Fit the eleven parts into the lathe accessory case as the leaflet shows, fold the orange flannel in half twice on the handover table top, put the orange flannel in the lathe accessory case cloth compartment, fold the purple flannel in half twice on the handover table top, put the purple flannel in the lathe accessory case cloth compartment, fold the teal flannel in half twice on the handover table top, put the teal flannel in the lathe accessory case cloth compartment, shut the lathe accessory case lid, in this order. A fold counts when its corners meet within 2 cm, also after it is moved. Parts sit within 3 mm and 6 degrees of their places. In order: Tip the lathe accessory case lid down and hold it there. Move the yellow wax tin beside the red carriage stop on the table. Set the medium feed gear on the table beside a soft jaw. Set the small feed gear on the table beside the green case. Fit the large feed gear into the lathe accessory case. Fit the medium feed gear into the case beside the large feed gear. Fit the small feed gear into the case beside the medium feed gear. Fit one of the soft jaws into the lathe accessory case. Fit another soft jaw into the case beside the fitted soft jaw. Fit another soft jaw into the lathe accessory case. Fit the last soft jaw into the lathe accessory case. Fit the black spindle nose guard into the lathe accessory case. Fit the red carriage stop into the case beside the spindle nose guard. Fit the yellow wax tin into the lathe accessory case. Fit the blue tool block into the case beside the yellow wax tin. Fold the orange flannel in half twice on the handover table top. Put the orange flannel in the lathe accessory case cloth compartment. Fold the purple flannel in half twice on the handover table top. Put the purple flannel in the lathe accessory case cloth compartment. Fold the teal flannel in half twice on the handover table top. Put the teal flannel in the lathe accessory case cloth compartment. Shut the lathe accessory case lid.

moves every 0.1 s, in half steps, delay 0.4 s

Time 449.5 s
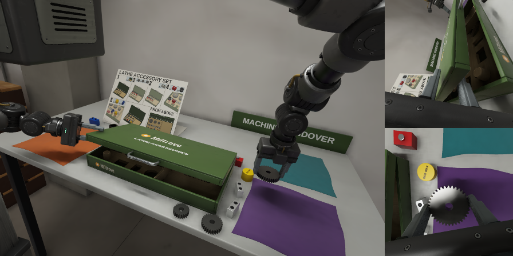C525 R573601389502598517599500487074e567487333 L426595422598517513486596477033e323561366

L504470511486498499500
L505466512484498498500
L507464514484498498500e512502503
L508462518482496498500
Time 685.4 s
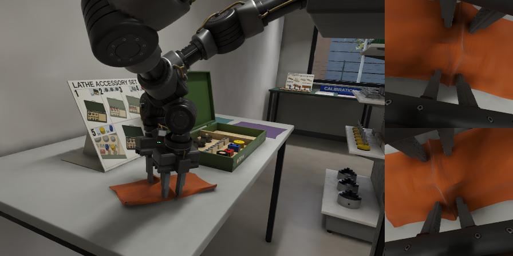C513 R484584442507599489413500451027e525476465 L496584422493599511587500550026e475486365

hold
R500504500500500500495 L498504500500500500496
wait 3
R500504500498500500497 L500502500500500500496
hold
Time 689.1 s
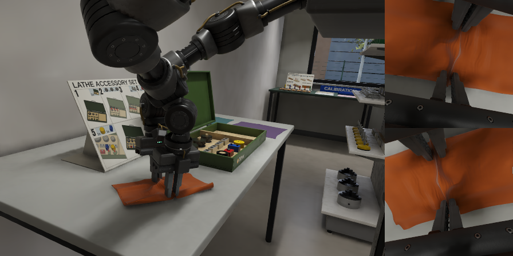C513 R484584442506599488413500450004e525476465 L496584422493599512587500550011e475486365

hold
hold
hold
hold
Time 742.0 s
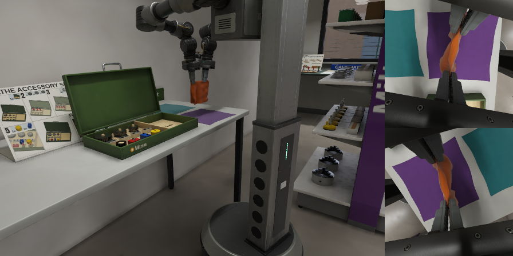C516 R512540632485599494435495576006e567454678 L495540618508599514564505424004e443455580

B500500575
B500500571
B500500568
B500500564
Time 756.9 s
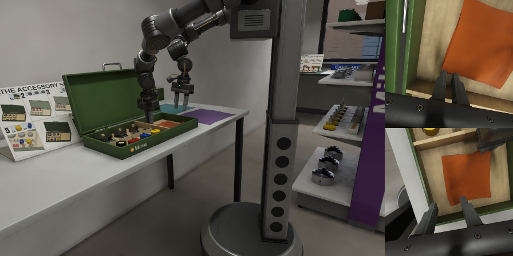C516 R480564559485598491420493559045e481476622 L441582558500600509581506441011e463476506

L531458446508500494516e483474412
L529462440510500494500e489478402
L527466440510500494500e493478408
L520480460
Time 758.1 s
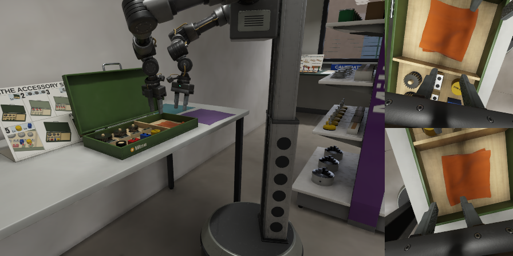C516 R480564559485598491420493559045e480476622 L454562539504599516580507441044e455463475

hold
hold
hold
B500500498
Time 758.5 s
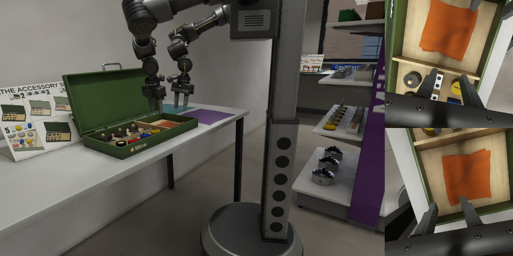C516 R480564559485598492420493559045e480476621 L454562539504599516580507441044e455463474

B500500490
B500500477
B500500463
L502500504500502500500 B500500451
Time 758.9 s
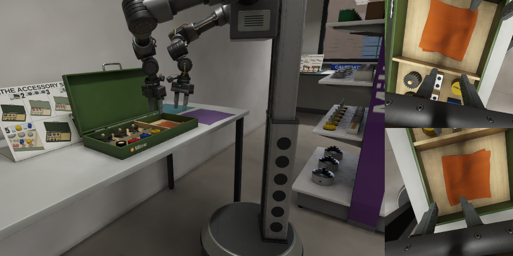C516 R480564559485598491420493559045e480476621 L454562539504599516580507441044e455463474

R502500504 L502500506 B500500442
R502500504 B500500434
B500500426
B500500421
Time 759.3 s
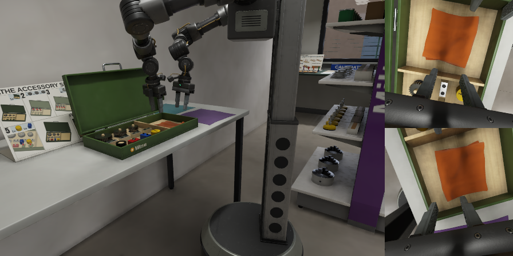C516 R482564565484599493424493565045e485476626 L454562547505599516576507435044e451463481

B500500419
B500500418
B500500419
B500500421
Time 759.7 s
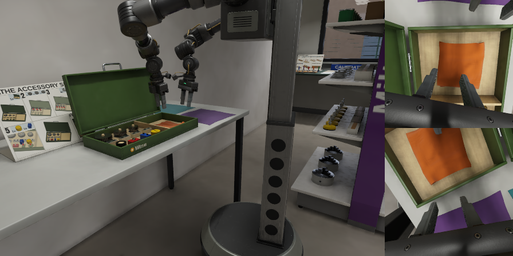C516 R487564580483598495436493577045e502476641 L456562568508599515564507423044e442463505

B500500427
B500500434
B500500442
B500500452
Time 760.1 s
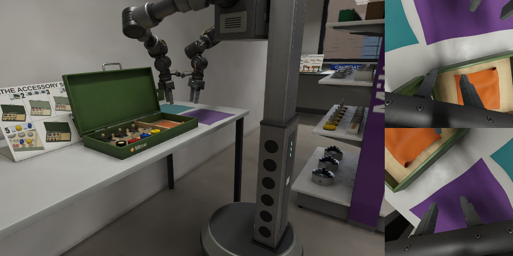C516 R499564602483598500458493591045e526476656 L467562598511599512541507409044e437463536

B500500463
L498500498 B500500476
R498498498 B500500489
R496500496 L496500496
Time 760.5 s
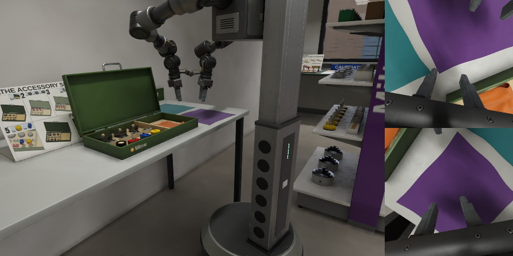C516 R511564614483598503475493597045e549476662 L478562616513599510524507403044e438463563

hold
hold
hold
hold
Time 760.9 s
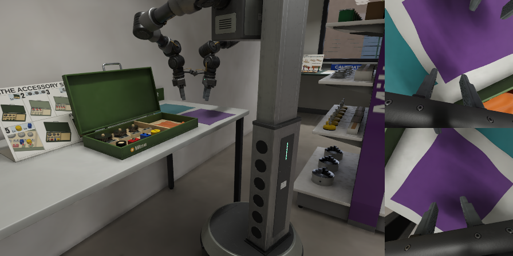C516 R516564618483598504481493598045e558476664 L483562622514599509518507402044e440463573

R510502512500492500500 L506502492498492500500
R518504524500484498500 L512504480498484500500
R524506536498476496500 L516508472498476502500
R528510540498474496500 L518510470496474502500
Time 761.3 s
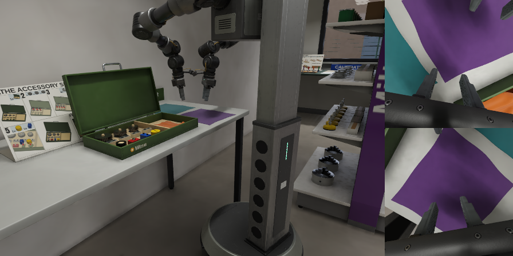C516 R515564617483598504481493598045e558476664 L482562621514599510518507402044e440463573

R533514546498472496500 L522516468496470500500
R535518546500470496500 L524520468496470500500
R535522550500468496500 L522524464496468502500
R535526548498468496500 L522528462496468502500
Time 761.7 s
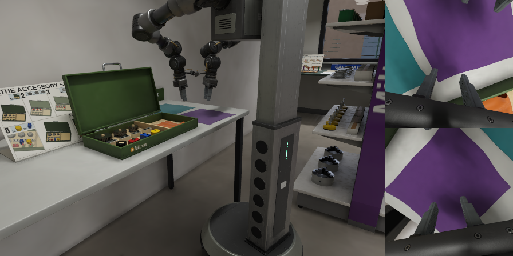C516 R519565623485599501469494595045e562476667 L484564617512599510530506405044e439465571

R535528548498468494500e538492524 L522530462496468502500
R535530548498468494500e532492520 L522532464494468500500
R531528546500470496500e528494516 L522532466494470500500
R531528544500474496500 L520532468496472502500
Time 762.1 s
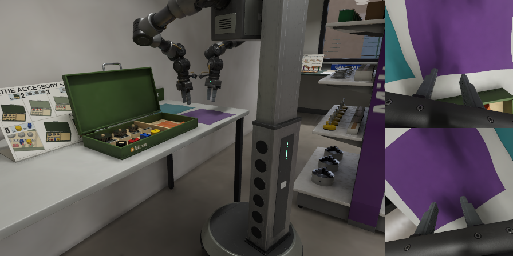C516 R526569632487599498449495586045e571475674 L489568610509599509550503414044e440471569

R526528538500476498500 L518530470498476502500
R522524532498480498500 L514526474498480500500
R514514518500488498500 L508516486498488500500
hold
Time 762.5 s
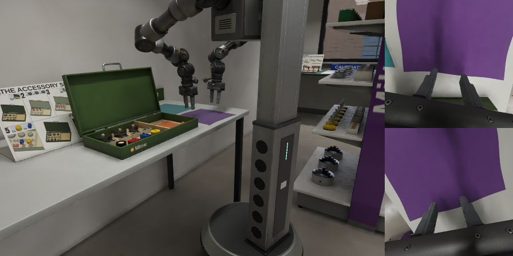C516 R532575642492600495432498573045e579474678 L493574603507599507568501427044e442478567

L500500500
hold
hold
hold
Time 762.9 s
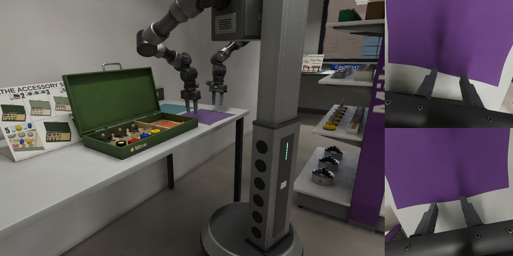C516 R536579647494600493424500564045e583474680 L496579599506600507576500436044e444483565

R502500500
L502498502
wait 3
R500510500502500498500 L500512500498500502500
R500522500504500496500 L500524500494500504500e516506516
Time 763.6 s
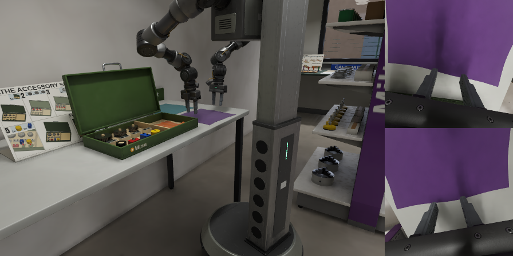C516 R537579647494600494424500565045e583474679 L496579599506600507576500435044e444483565

R500530500506500494500 L500530500494500506500
R500530502506500494500 L500528500494500506500
R502528500506500496500 L502530498494500504500
R502526498506500496500 L500528500494500504500
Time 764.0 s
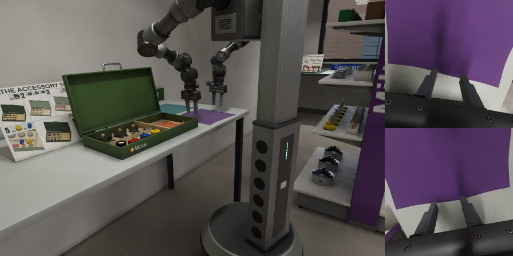C516 R537580647495600494424500565045e582474679 L496580599505600506576500435044e445483566

R502522500 L500520500
R500518502 L500516500498500502500
R500514500 L500514500
R500512500 L500512500
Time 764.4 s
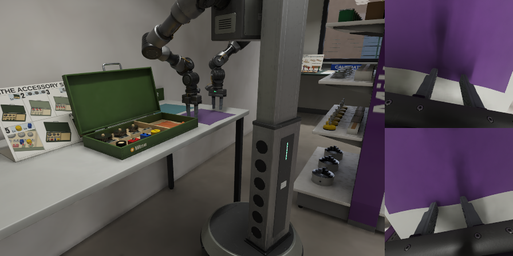C516 R537586647499600498424500565045e578478676 L496586599501600501576500435044e449486569

L500508500
R500506500500500500494 L500506500500500500494
hold
hold
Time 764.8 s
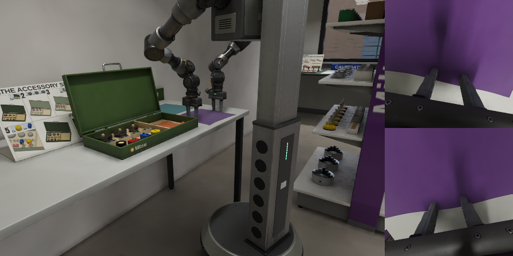C516 R537590648500600499424500565044e577481674 L496590599500600500576500435044e452488570

R500506500500500500490
R500506500500500500496 L500506500500500500496
R500506500500500500505
hold
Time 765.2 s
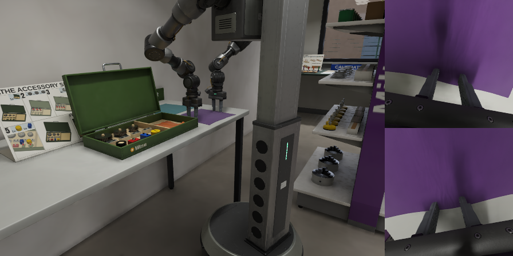C516 R537590647500600500424500565039e577481674 L496590599500600500576500435039e452489570

hold
R500506500500500500495 L498506500500500500496
hold
hold
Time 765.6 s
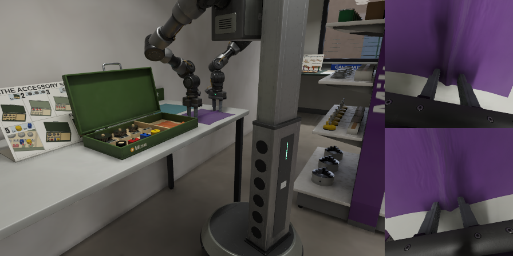C516 R537590647500600500424500565036e577481673 L496590599500600500576500435035e452489570

hold
R500506500500500500496 L498506500500500500495
hold
R500506500500500500496 L498506500500500500496
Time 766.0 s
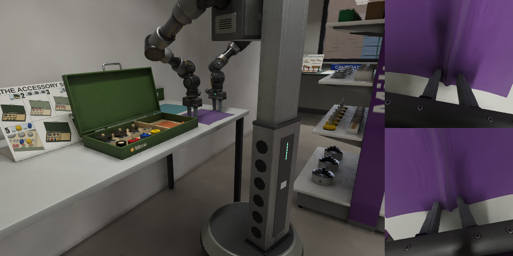C516 R537590647500600500424500564031e577481673 L496590599500600500576500435031e452489570

hold
R500506502500500500495 L498506500500500500496
hold
R500506502500500500496 L498506500500500500495
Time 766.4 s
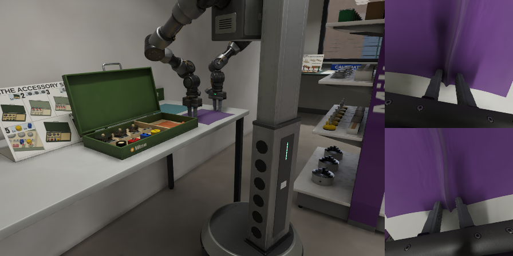C516 R537590647500600500424500564024e577481673 L496590599500600500576500435023e452489570

hold
R500506500500500500495 L498506500500500500496
hold
R500506500500502500497 L498506500500500500497
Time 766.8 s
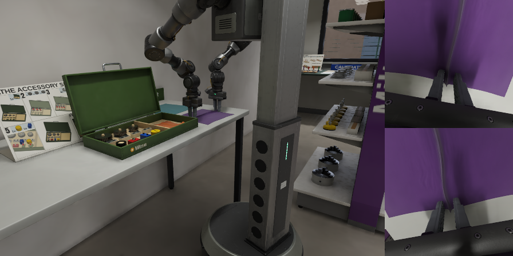C516 R537590647500600500423500564016e577481673 L496590599500600500576500435015e452489570

hold
R500506502500500500497 L498506500500500500497
hold
R500506502500500500504 L500506500500500500504
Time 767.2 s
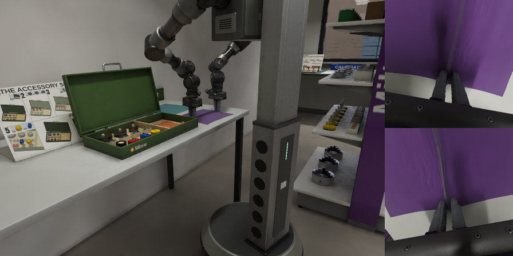C516 R537590647500600500423500564007e577481673 L496590599500600500576500435008e452489570

R500506502500500500495 L500506500500498500495
hold
L500506500500500498500
hold
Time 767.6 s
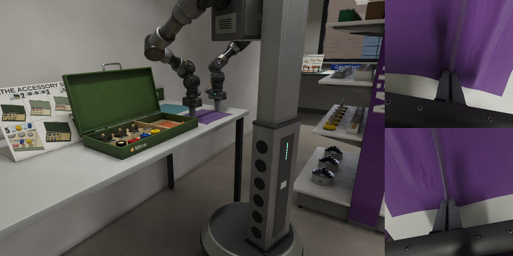C516 R537590647500600500424500564003e577481673 L496590599500600500576500435003e452489570

hold
hold
R502492500498500500500 L500492500
R502480502 L500480500
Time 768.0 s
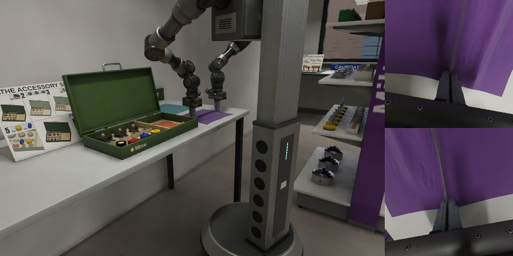C516 R537590647500600500424500564003e577481673 L496590599500600500576500435002e452489570

R500468504498502502500e506474516 L498468504502500498500
R502464502498502502500 L498464504
R504458504498504502500 L498458508504504500500
R506454508500504502500 L496454514504506500500e488466514
R504450514500506504500 L496450522504506500500
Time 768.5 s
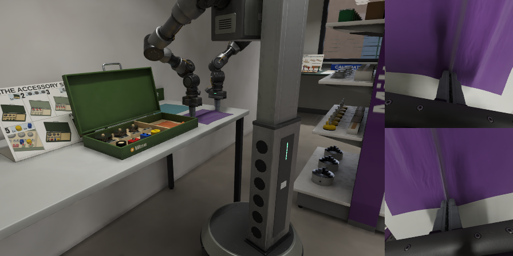C516 R537588648500600500424500564003e578480674 L496588599500600500576500435002e451488570

R506452514500506504500 L494450526502506500500
R506450516500508504500 L494450524502508500500
R508448514500508502500 L494448526504508500500
R508452512500510502500 L492452526504510502500
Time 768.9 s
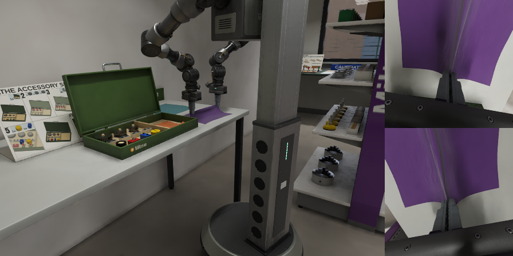C516 R537579648498600499425499566003e580474678 L495579601501600503575501434002e448482570

R510456512500512502500 L492456532504512500500
R514466514500518504500e524474516 L489466542502518500500
R518476514500524504500 L483474554502524500500
R520482512500528504500 L483482562504528502500
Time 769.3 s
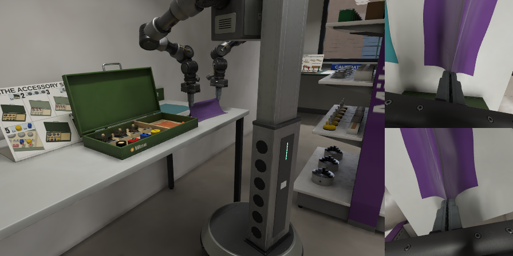C516 R538569651495600499429497570003e584468683 L494569606501600505571502430002e446475573

R522486510502530502500 L483484566504530502500
R520486508502532502500 L483486566504532500500e514474526
R516486506502532502500 L483486568504532500500e516472528
R514486506502532502500 L485488570504532500500e520476528
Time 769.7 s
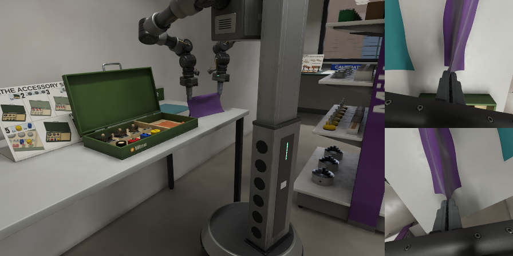C516 R541561654492600500438495578003e589462686 L492561614502600507562504422002e445469577

R514488506502532502500 L487486572504532500500e526478532
R512486506504532502500 L491486572506532500500e528478532
R512488506504532502500 L493486572506532500500
R510490504502530502500 L495490564504530500500
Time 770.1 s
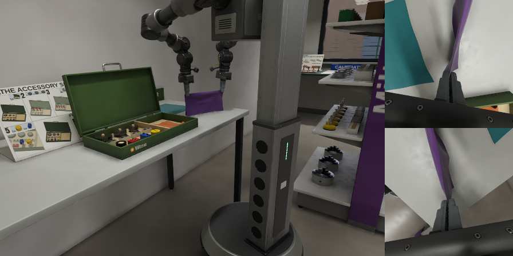C516 R545558656491600503456494590003e594461687 L488558628503600508544506410002e448463582

R506496500502526502500 L495494556504526500500
R504506496502518502500 L496504538502518500500
R502516494502510500500 L498514518502510500500
R502522492 L500524500
